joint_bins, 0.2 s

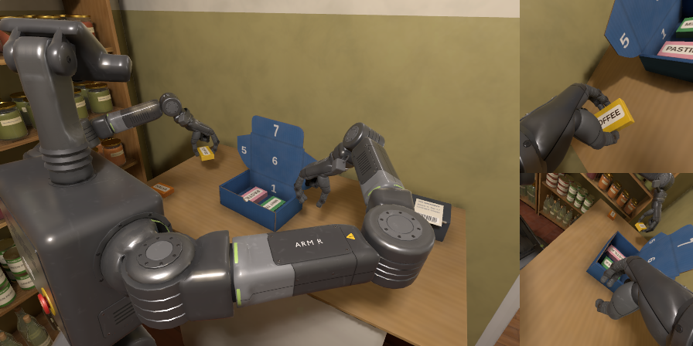R joints 96 43 -84 80 123 -80 -62, 503 -166 1004, 0 0 -100, -14 99 0, 32, tips 15 23 124, 24 70 125, 6 70 125, -10 41 66, -21 39 60. L joints 76 64 -62 93 81 -66 2, 548 341 977, 0 1 -100, -91 41 0, 45, tips 15 -15 124, 23 -74 126, 7 -75 125, -10 -42 56, -22 -42 51. Torso joints 268. Base. Camera -101 -500 1469, 66 57 -49, 66 -75 1

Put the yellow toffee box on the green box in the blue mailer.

128 128 128 128 128 128 128 85 128 128 128 128 128 128 128 128 128 128 128 128 128 128 128 131 123 127 133 154 123 90 79 128 128 128 128 128 128 128 128 128 128 128 128 128 128 128 128 128 128 128
